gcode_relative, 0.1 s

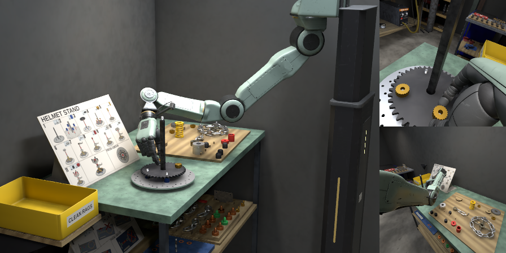R 487 478 65, -34 -3 -94, -19 98 4, 13, tips 21 34 148, 21 77 149, 9 54 75, -13 52 67. Camera -607 2163 763, 48 -84 -27, -87 -49 0

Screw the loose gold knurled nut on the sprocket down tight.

G91 G1 X-0.5 Y0.1 Z0.3 A0.2 B0.1 C4.6 S11.2
